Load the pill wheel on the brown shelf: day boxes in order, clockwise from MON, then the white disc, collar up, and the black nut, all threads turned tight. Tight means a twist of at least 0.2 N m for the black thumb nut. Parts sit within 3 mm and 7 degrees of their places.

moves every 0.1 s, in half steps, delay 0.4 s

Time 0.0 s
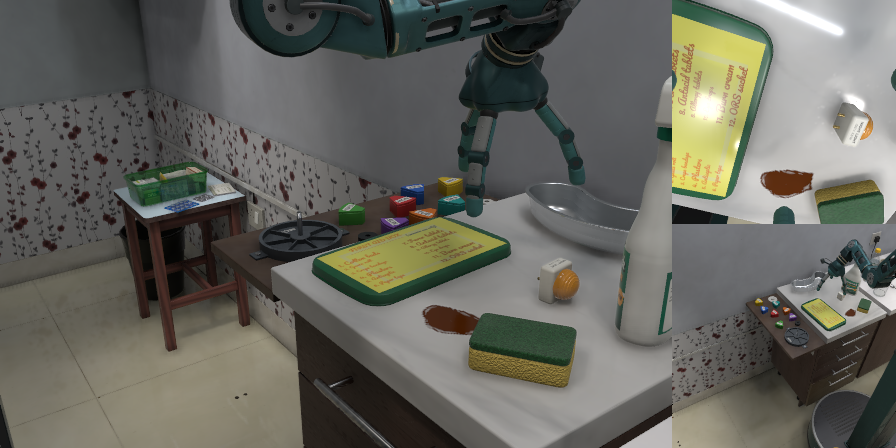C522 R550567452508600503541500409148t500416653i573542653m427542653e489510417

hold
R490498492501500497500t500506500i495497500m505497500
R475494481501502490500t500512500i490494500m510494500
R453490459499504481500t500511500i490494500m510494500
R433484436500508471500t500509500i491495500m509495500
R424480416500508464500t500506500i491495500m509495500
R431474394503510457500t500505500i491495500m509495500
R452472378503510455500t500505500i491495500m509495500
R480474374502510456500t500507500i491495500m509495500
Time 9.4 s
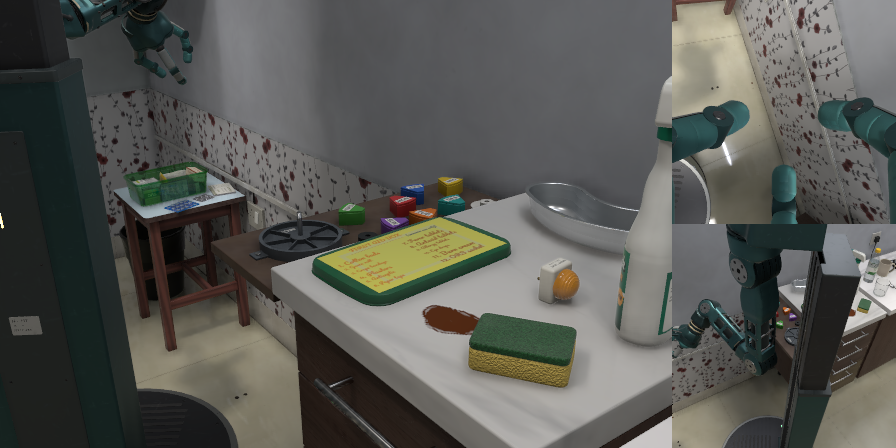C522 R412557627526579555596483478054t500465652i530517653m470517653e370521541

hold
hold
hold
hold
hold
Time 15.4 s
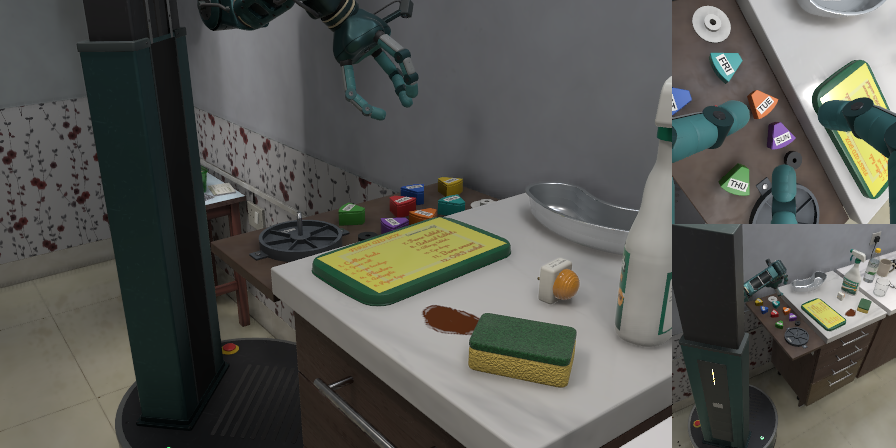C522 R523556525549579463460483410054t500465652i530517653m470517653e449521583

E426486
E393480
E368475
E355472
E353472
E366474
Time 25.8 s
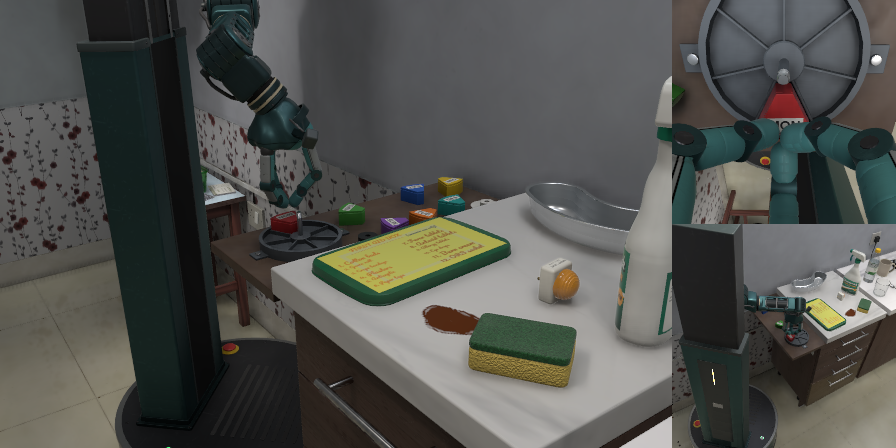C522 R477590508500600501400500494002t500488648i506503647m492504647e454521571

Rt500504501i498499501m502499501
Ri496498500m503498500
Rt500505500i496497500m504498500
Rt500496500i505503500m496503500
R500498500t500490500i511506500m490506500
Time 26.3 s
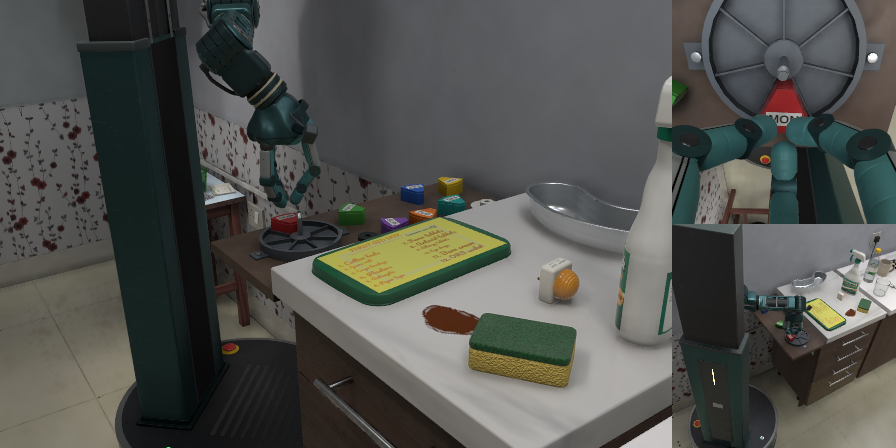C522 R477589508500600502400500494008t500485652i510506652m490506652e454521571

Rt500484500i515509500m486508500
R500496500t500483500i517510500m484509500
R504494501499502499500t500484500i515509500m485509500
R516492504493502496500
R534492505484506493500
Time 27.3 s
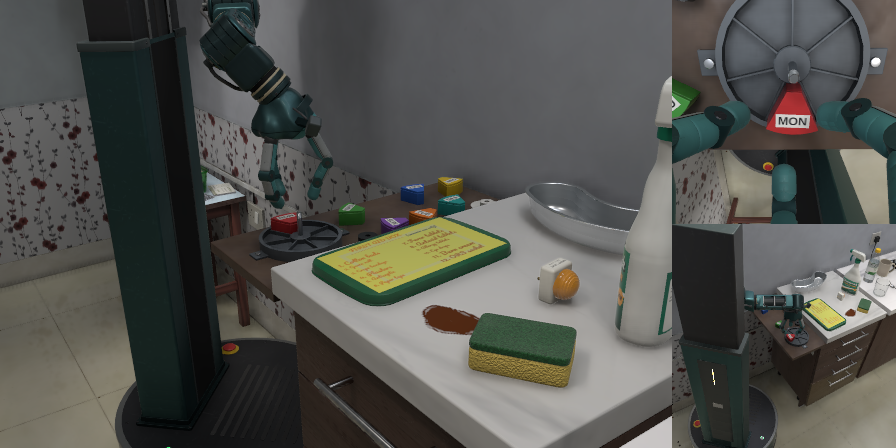C522 R480588508503600496400503496053t500465653i530517653m470517652e453522575

R634502509521520501500
R626502503528518514500
R605502505530514521500
R572500504523510520500
R540500505513508513500
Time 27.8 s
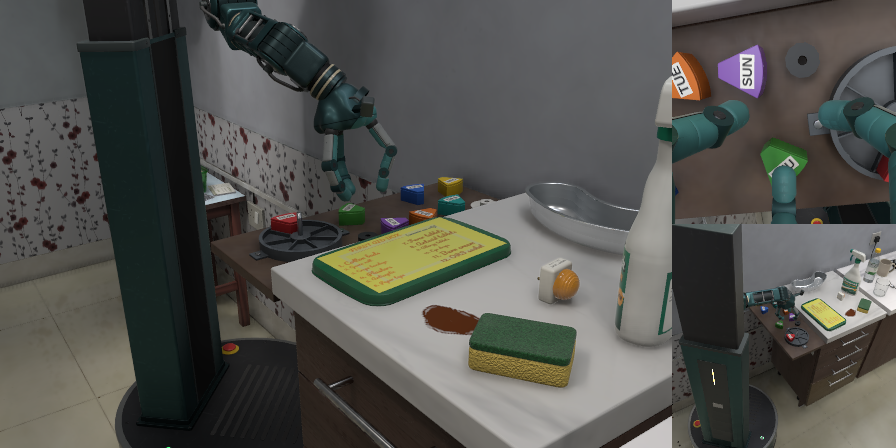C522 R509588511516597480402518510054t500465653i531518653m469518652e451522581

R516500504506504506500
hold
hold
hold
R501500499
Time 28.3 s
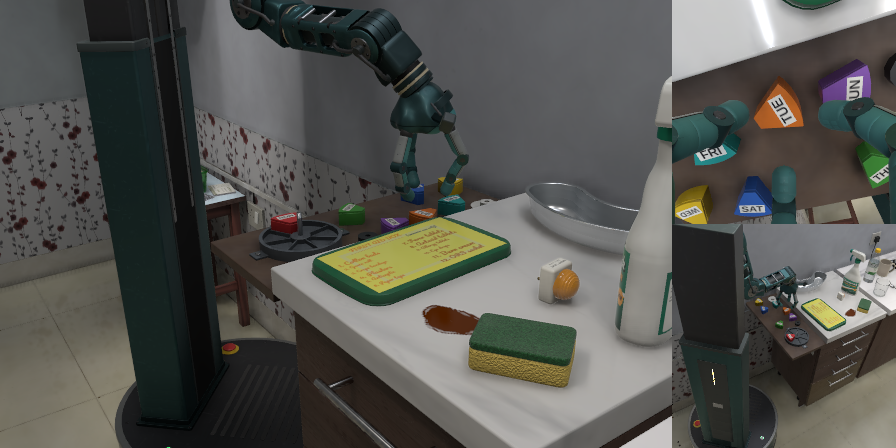C522 R533588513500600500403500524054t500464653i531518653m469518652e469519562

hold
R501500499
hold
hold
R500516500t500502500i499499500m501500500
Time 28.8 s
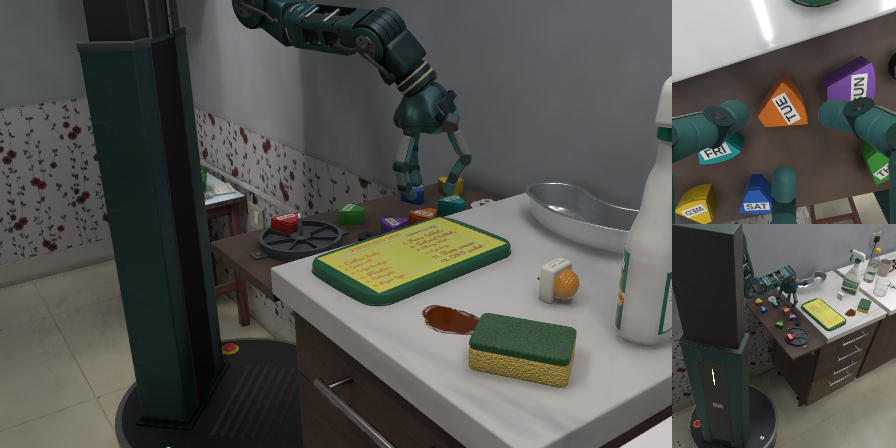C522 R533588513500600500403500524054t500464653i531518653m469518652e469519562

R500534500t500506500i495497500m504498500
R500542503
R500540500t500506500i495497500m504498500
R500530500t500506500i495497500m504498500
R500518500t500506500i495497500m504498500
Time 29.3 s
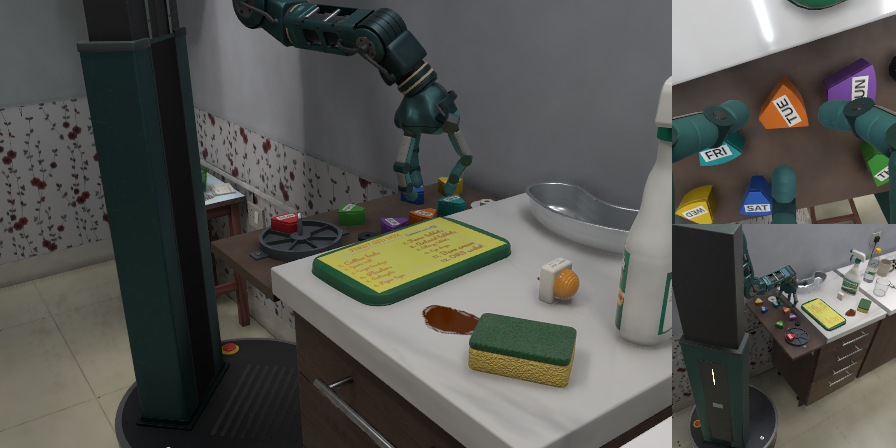C522 R533590513500600500403500524053t500466653i530517653m469518652e469519561

Rt500506500i495497500m504498500
R500502500t500506500i495497500m504498500
Rt500506500i495497500m504498500
Rt500501499i499500499m504498500
Rt500502499i498499499m501500500
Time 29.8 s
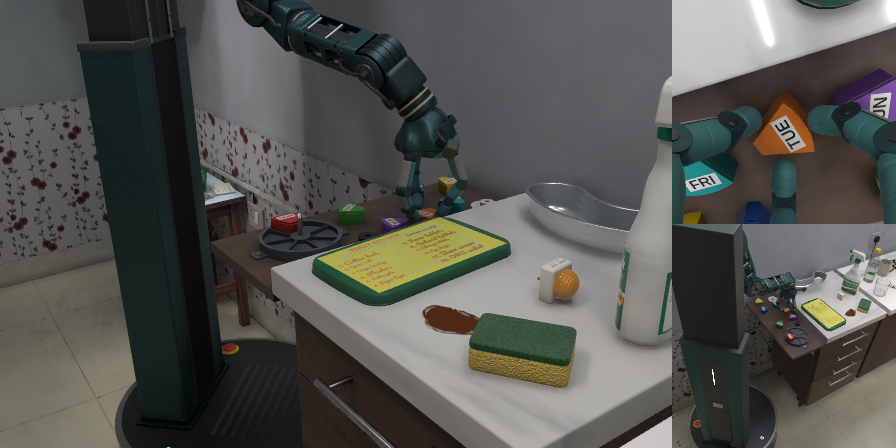C522 R533598513500600500403500524036t500475653i522513653m475514652e471518560

Rt500506498i493496497m505497498
Rt500511496i488493495m510494495
Rt500510496
hold
Rm509495496
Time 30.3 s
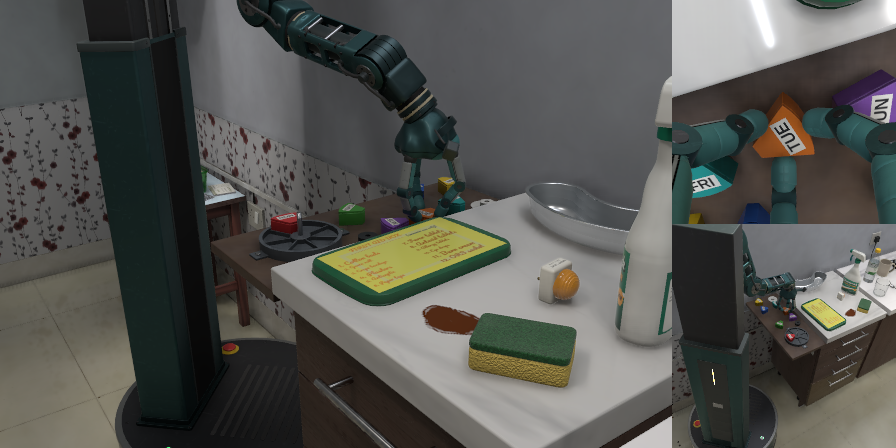C522 R533598513500600500403500524030t500478653i520512653m478512653e471518560

hold
R499500501
hold
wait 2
R500490500
R500480500500498500500
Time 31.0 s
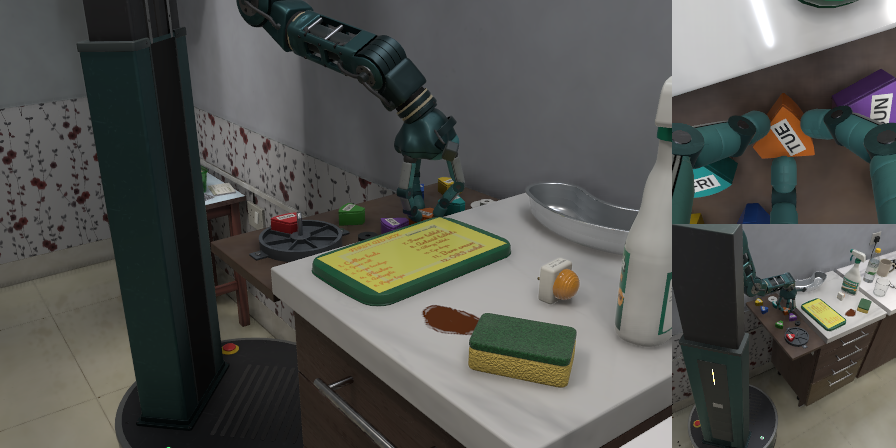C522 R533598513500600500403500524027t500480653i519511652m479512652e471518560

R496464501496490496500
R490454501491480492500
R480452500484462487500
R473460499476444485500t500510496i488493495m511494496
R463478500462424485500i487492494m512493495
R458492500450412488500t500512495i485491493m513493494
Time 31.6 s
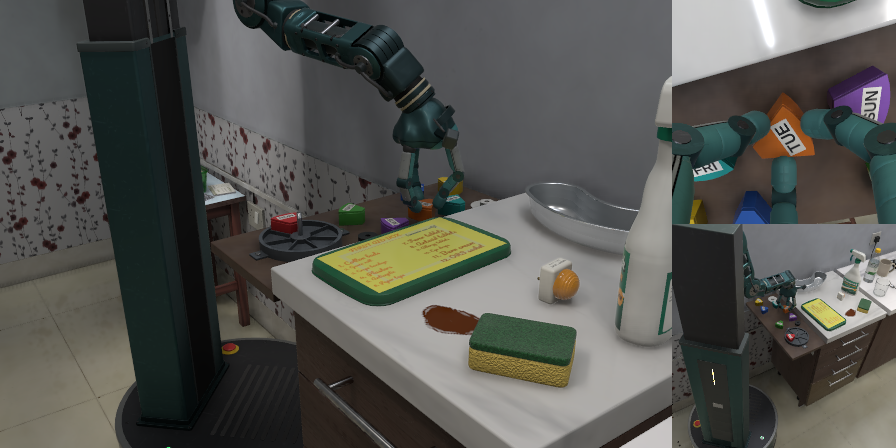C522 R532593513502600498402502519027t500480653i519511652m479512652e469519562

R455500500443406495500i486491493
R455500498441406506500
R455502498441408517500m513493494
R456502499444410529500
R458502498447414540500
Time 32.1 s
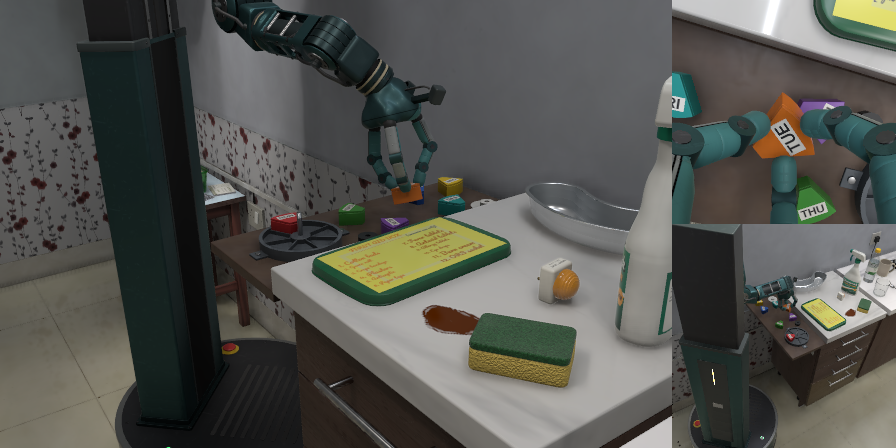C522 R524586513522594474410509457027t500480653i519511652m479512652e458521571

R458500498451416550500
R459498496459418558500
R458500498469418565500
R459500493481418571500
R460498492489418574500
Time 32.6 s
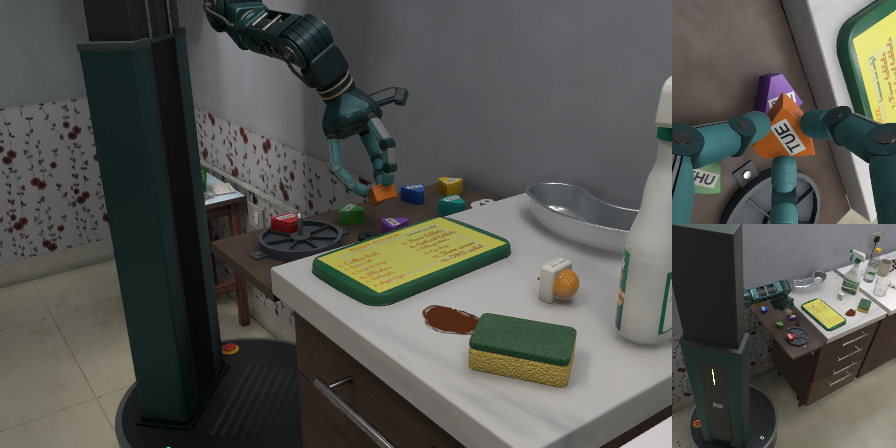C522 R512586512533582453472461412027t500480653i519511652m479512652e453522578

R460498492498414574500
R460500495505412572500
R460502495513410566500
R463502495520412562500
R466502495533422555500
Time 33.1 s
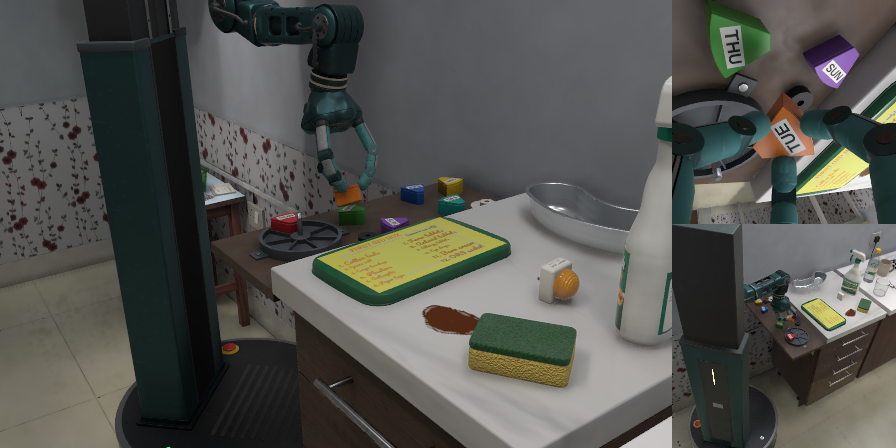C522 R499586511516589458570460441027t500480653i519511652m479512652e457521572

R474502495541436546500
R483500494540456534500
R490500496530474521500
R494500497517488511500t500510496i488493495m511494495
R497500500t500508497i490494496m509495496
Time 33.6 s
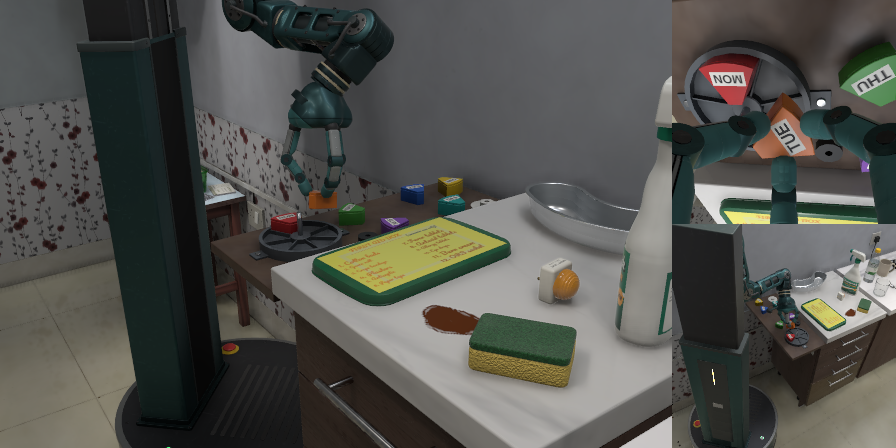C522 R489587510490598483599511505027t500480653i519511652m479512652e466520565

hold
hold
R500510500500500497500
R500520500500500494500
R499526501
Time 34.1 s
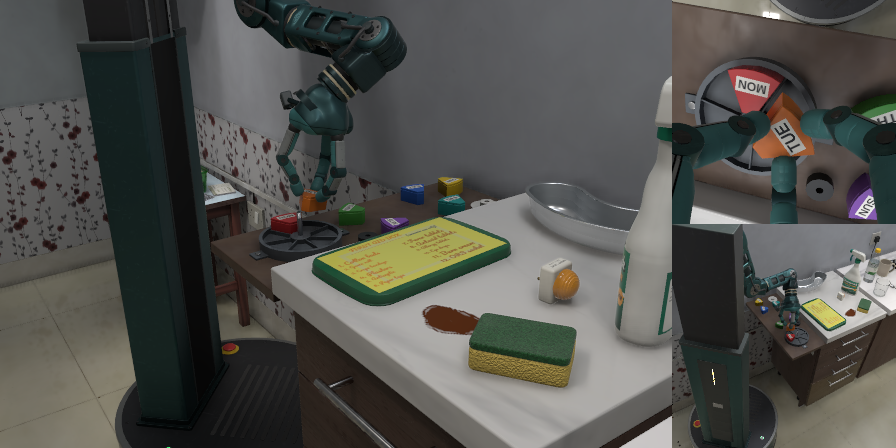C522 R488587510481598495596520520027t500480653i519511653m479512652e470519561

R499526501
R500522500
R501516499
R501512499
R503510500
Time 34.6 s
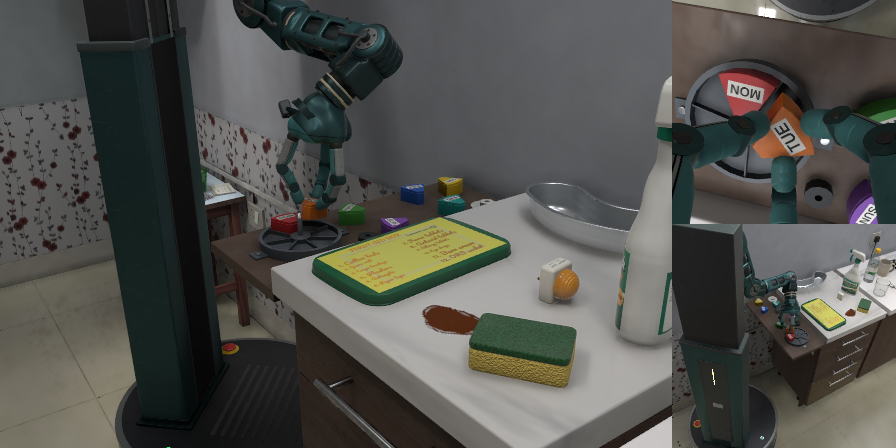C522 R487591510483598495597517520027t500480653i519511653m479512652e469519561

hold
hold
Rt500510495i489493494m510494495
Rt500511495i488492493m512493494
Rt500509496i490493495m509495496
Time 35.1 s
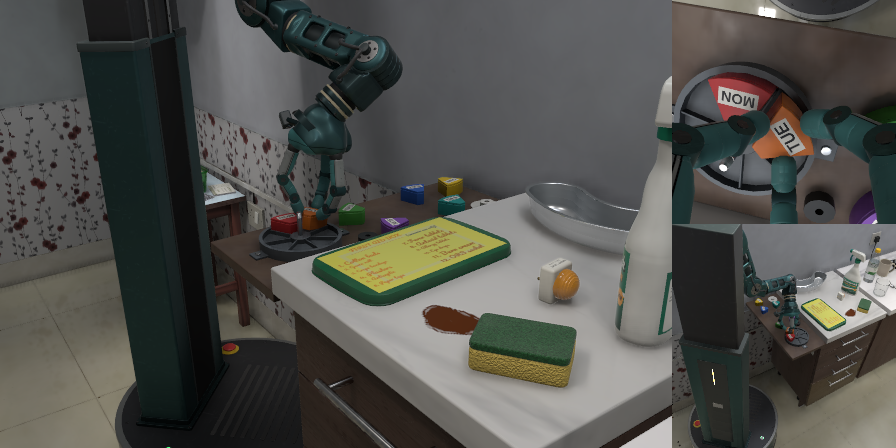C522 R487595510483598495597517520027t500480653i519511653m479512652e470518560

Rt500503499i497498499m503498499
R503502500t500499500i501500500m499500500
Rt500498500i501501500m499501500
R500502500t500498500i502501500m498501500
Rt500498500i502501500m498501500
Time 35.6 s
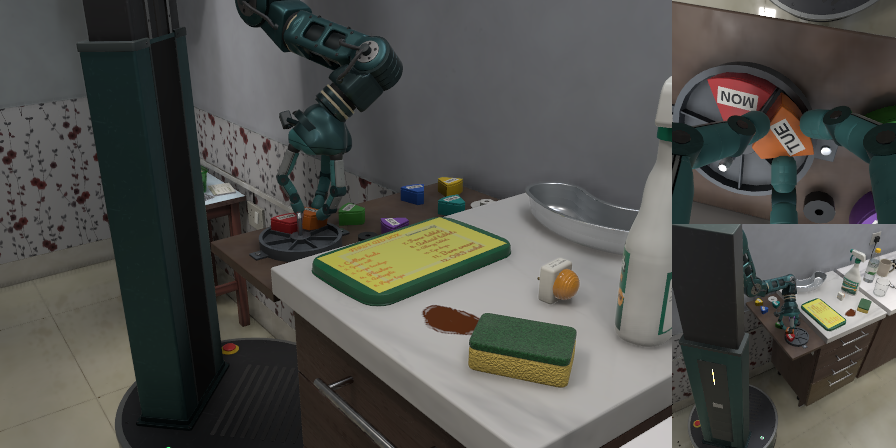C522 R487595510483598495597517520027t500480653i519511652m479512652e470518560

Rt500493500i505503500m495503500
R500500500t500489500i509505500m490506501
Rt500489500i509505500
Rm495503500
Rt500498500m499500500
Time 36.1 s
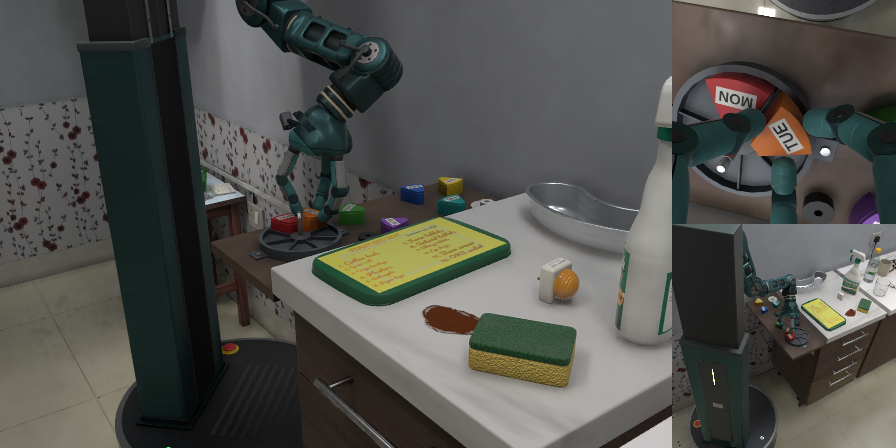C522 R488595510483599495597517520035t500475653i522513653m476514652e470518560

R500498500
R500492500
R501484501
R509474508497492497500
R519468515490480493500
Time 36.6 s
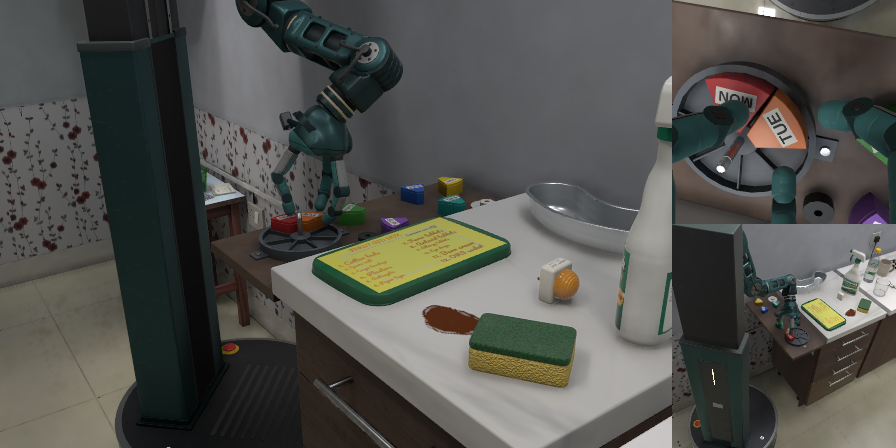C522 R488595510484599495597517520055t500464653i530518653m469518653e470518560

R536472529481458485500
R553482543473440476500
R571492559466420472500
R585498570463406472500
R595502574467396476500
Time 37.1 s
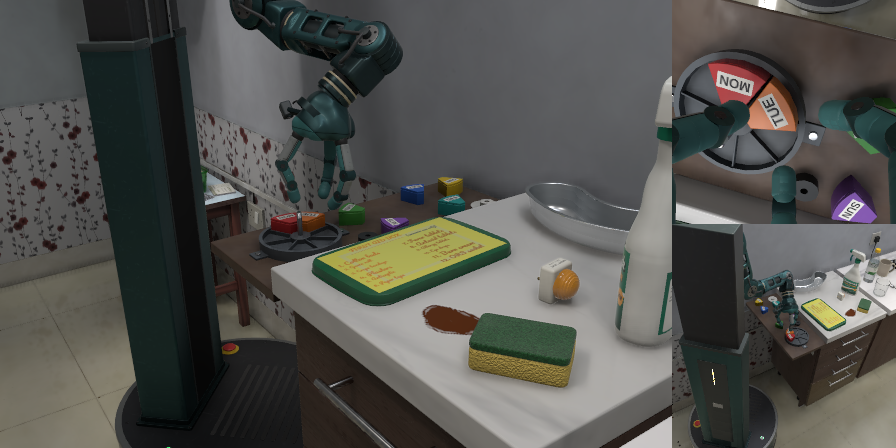C522 R492589513490599487593514533054t500465653i531518653m469518653e464520568

R600502573476394485500
R602502570487396499500
R607502571494398514500
R608502570500400531500
R604504566505402541500
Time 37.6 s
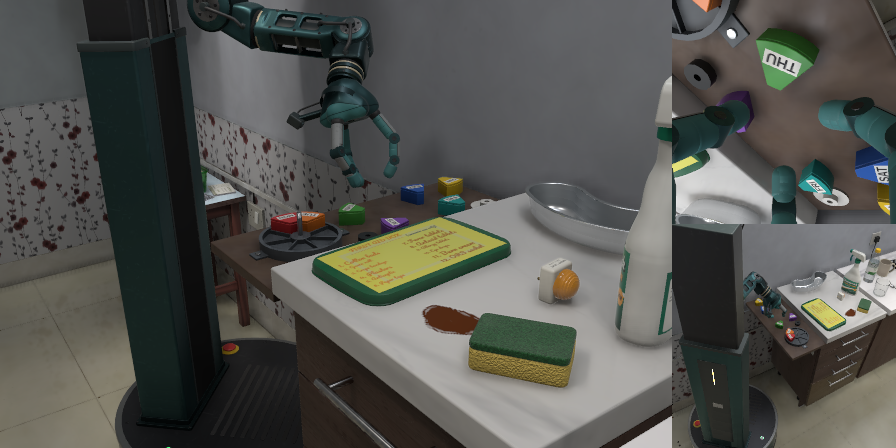C522 R512587528528591468550515585054t500465653i531518653m469518653e446521580

R594502556507412541500
R575502546509428537500
R553502532509450528500
R531500520506468520500
R511500508503484508500
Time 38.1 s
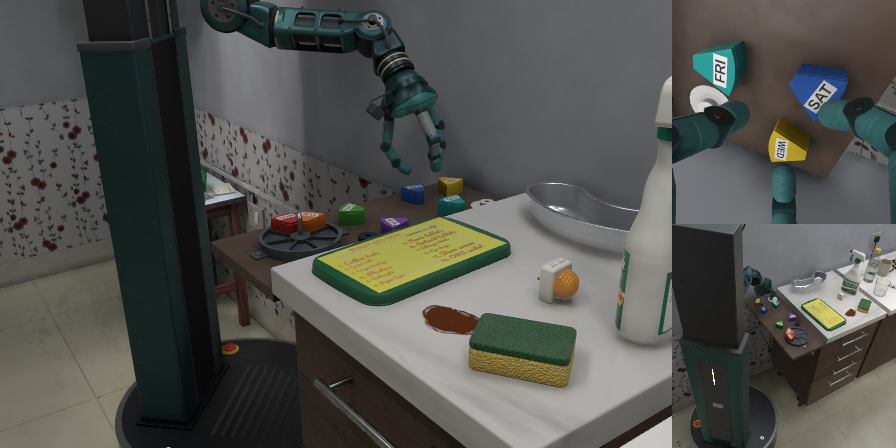C522 R541588548521598496455513588054t500465653i531518653m469518653e457522576

R503500503
hold
hold
R501516499t500504500i497498500m503498500
R503532500t500507500i495497500m505497500
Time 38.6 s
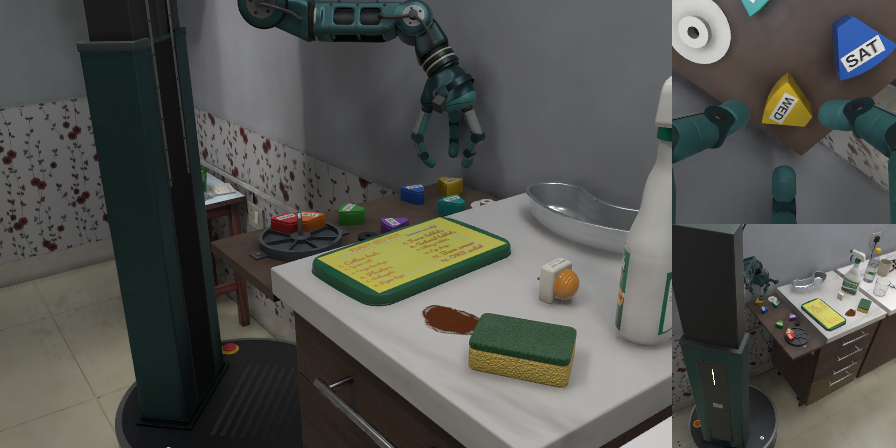C522 R548589553506600504432501573054t500465653i531518653m469518653e469520574

R501540501
R503540503t500507500i495497500m505497500
R501530501t500507500i495497500m505497500
R501518501t500506500i495497500m505497500
R500508500t500507500i495497500m505497500
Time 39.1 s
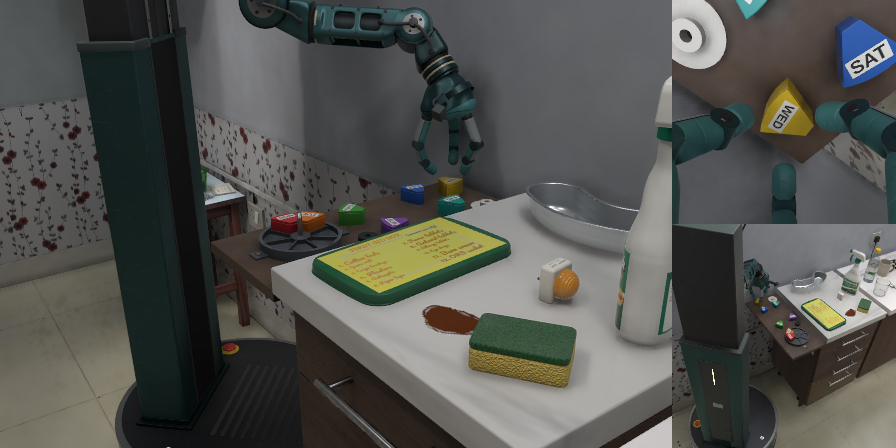C522 R548594553506600504432501573045t500471653i527516653m473516653e470520574

Rt500506500i495497500m505497500
Rt500501499i499499499m505497499
Rt500504498i495497498m504498498
Rt500508496i490494495m509495496
Rt500510496i488493495m510494495
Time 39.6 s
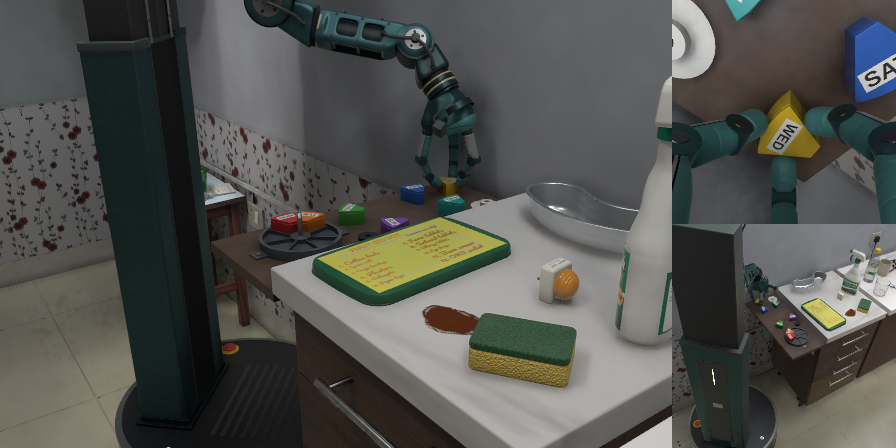C522 R549599553506600504432501573030t500479654i521512653m479512653e472520574

hold
hold
R500492500
R500480500500502500500
R497464497500510497500
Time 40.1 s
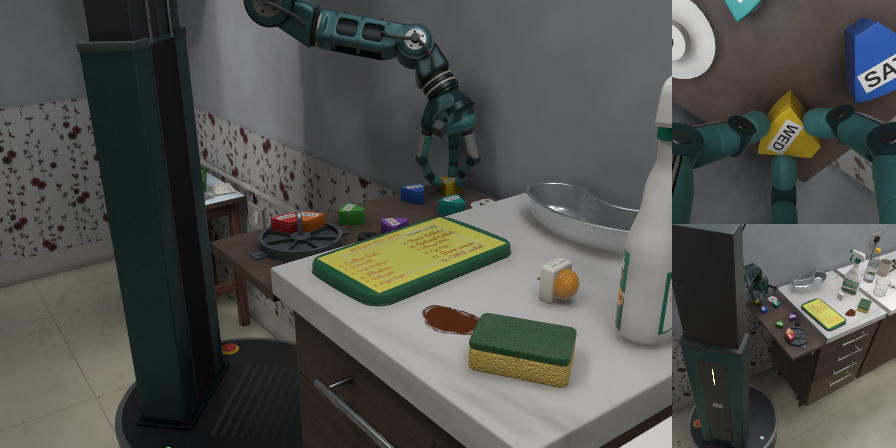C522 R549599553506600504432501573028t500480653i520512653m480511652e471520574

R491454494500520494500
R484454487500538489500
R477460480503556483500
R469476475507576476500t500510496i488493495m511494495
R463490469510592470500t500511496i487492494m513493494
R460500466514598469500t500512495i485491493m514492493
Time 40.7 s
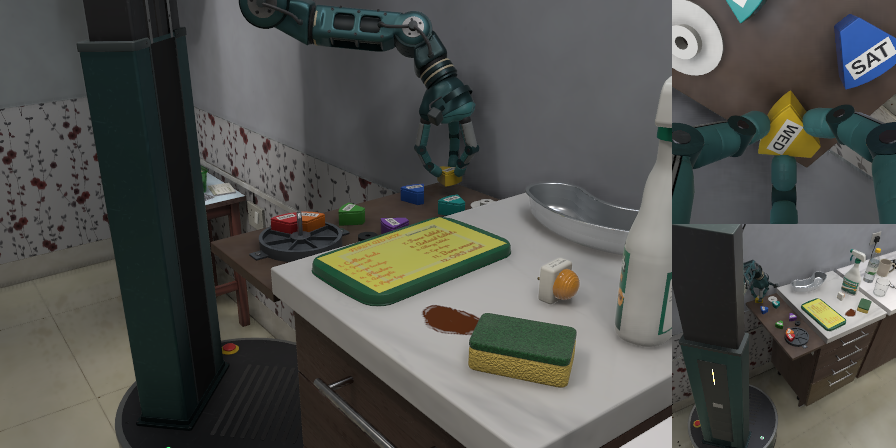C522 R548592552509600504437503578028t500480653i520512653m480511652e468520574

R462502465518600467500
R462502465522600469500
R462500465525598469500
R462500465528596471500
R462500465532594473500
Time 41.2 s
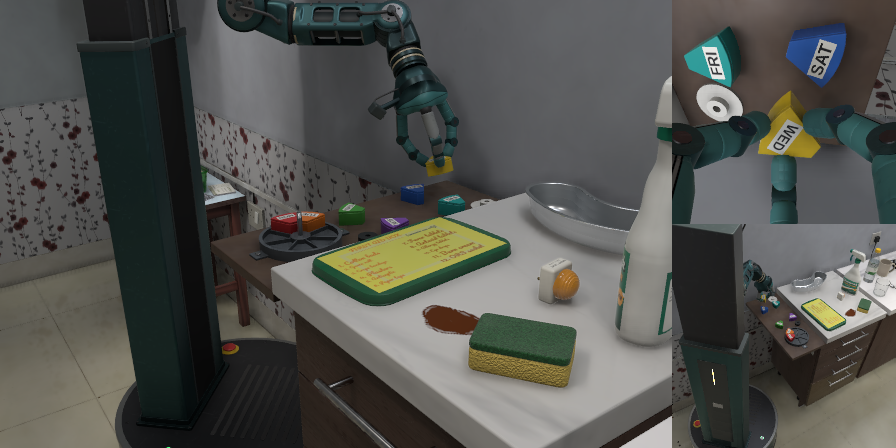C522 R540586545531595497503503600027t500481653i520512653m480511652e459521576

R463500466534592474500
R463500466535592476500
R464500465538592478500
R463500464541590481500
R463500464541590484500
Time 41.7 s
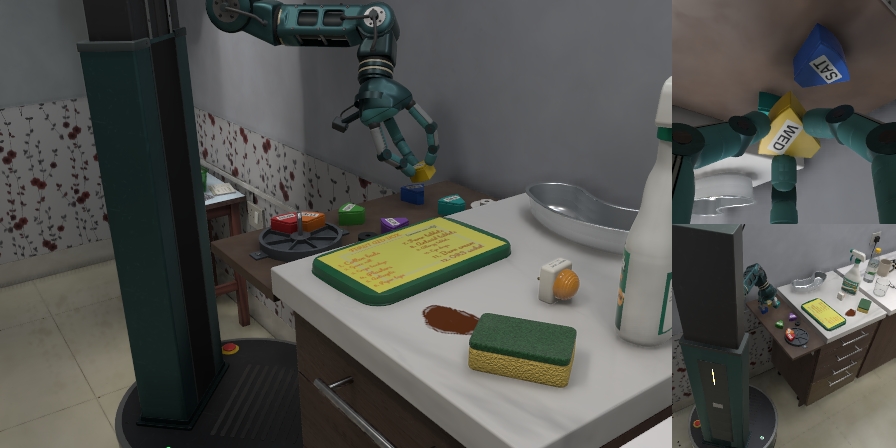C522 R529586535548586482579467552027t500481653i520512653m481511652e454522577

R464500465541592487500
R466498464541594490500
R466498464542594494500
R466500464542594497500
R464500462541596501500
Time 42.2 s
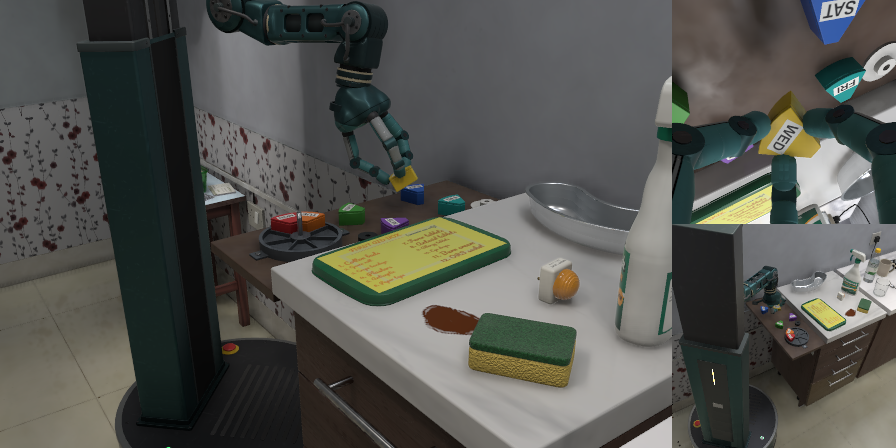C522 R519586526544586473579449465027t500481653i520512653m481511652e456522574

R464500462541598507500
R464500462541600510500
R464502462537602514500
R464502462534604520500
R464502462533602524500
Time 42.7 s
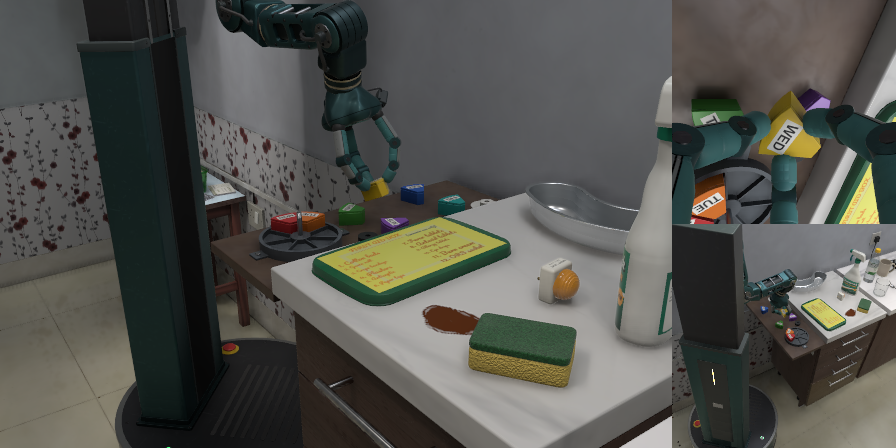C522 R511586517526593476525469408027t500481653i520512653m481511652e461521567

R466502464530600527500
R471502469524588527500
R477502475517570525500
R484500482510548518500
R489500489506530511500
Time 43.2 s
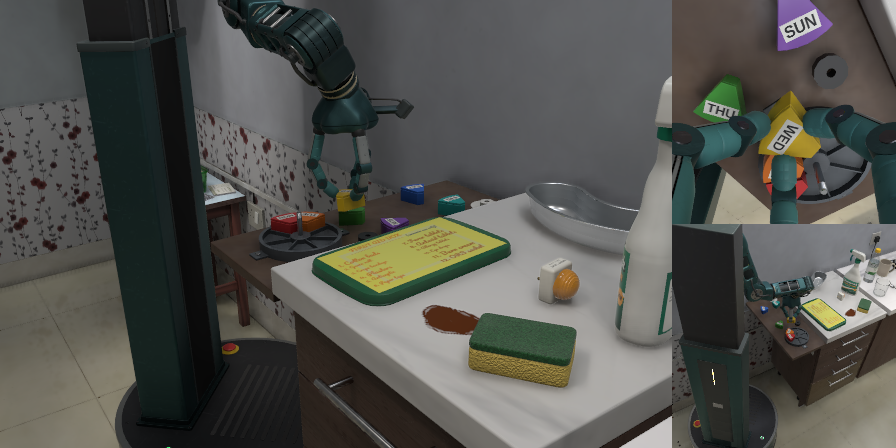C522 R501587508498600498441497420027t500481653i520512653m481511652e464518554

R493500496503514506500
R499500499500504503500
hold
hold
R501512501500498503500
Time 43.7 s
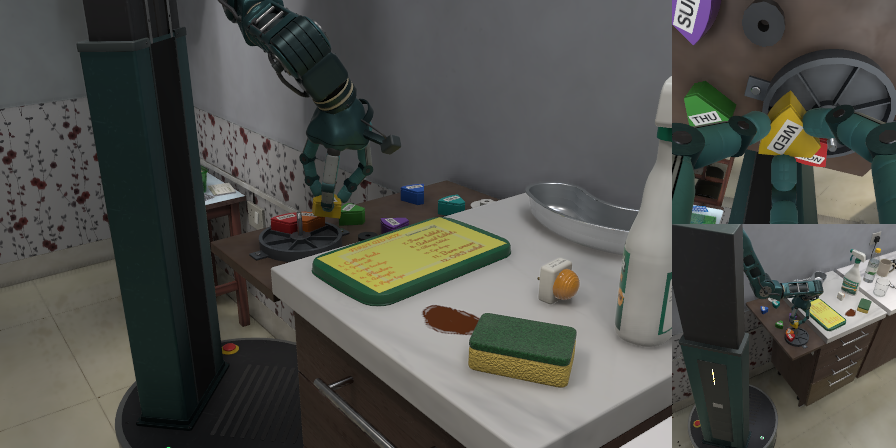C522 R495587502484597519407491465027t500481653i520512653m481511652e465515545

R500522503503498506500
R500526503
R500524500
R500522500
R501518499
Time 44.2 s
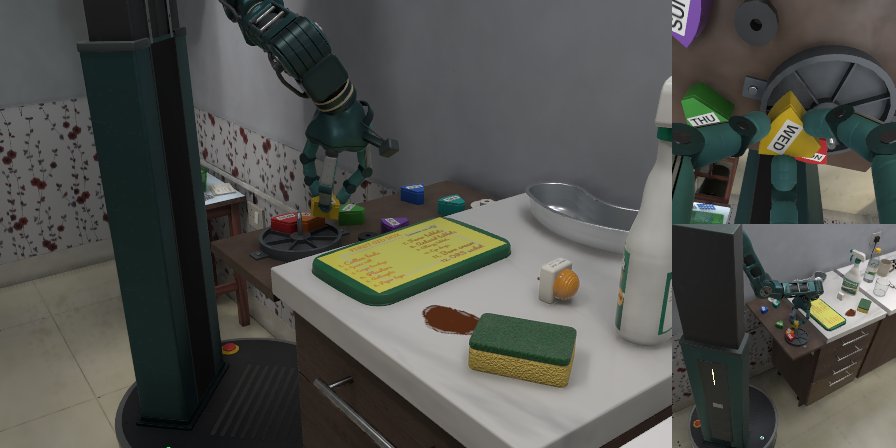C522 R495588502483597518407490465027t500481653i520512653m481511652e465515545

R500512500
R501508499
hold
hold
hold
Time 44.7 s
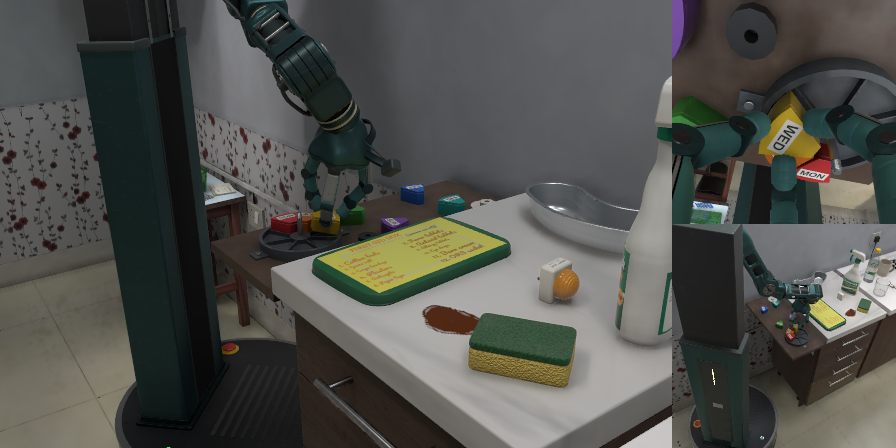C522 R495594502481596520407489464027t500481653i520512653m481511652e467513542

R500502500t500506498i492495497m507496497
Rt500501500i499500500m501500500
Rt500499500i501500500m499500500
Rt500498500i501501500m499501500
Rt500498499i502501499m498501499
Rt500497499i502501499
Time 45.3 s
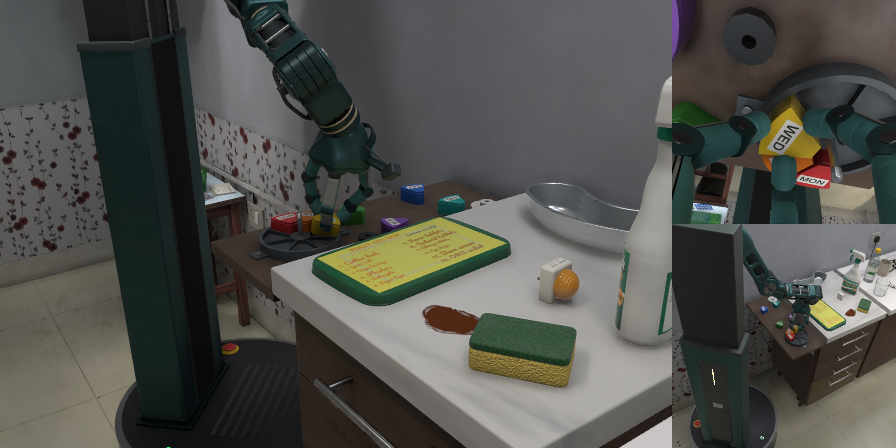C522 R495596502481596519407489464028t500480653i520512653m480511652e467513541

Rt500491500i507504500m493504500
Rt500487500i509505500m490506500
Ri507504500m493504500
Ri503502500
hold
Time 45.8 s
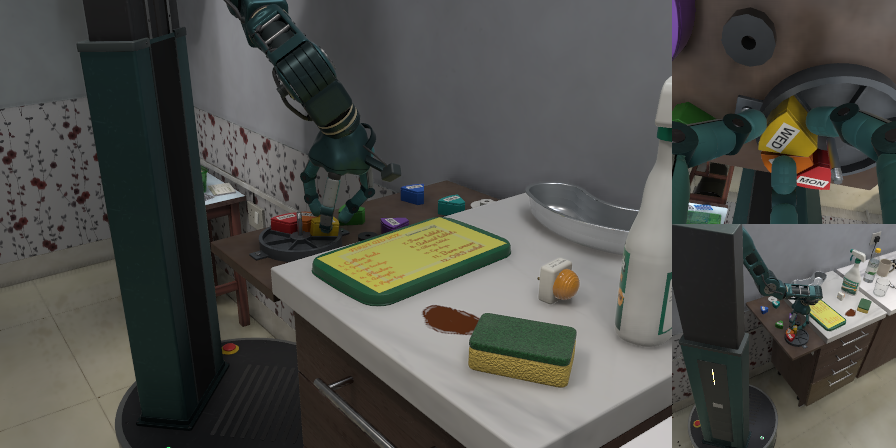C522 R495596502481596519407489464037t500475652i524514652m477513652e467513541

R500492500
R503484508499498499500
R514474537493484487500
R526470570486470477500
R530472592480462472500
